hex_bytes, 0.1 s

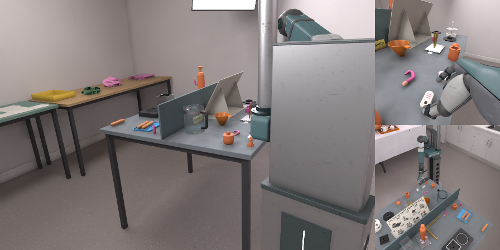R 315 478 1324, -52 80 30, 50 0 87, 41, tips 15 8 124, 15 85 126, 7 44 74. Base. Camera 536, -2 31 95, 100 7 0

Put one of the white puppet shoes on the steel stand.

7EF7FF83A800800800921800800800800800800800800800800800800
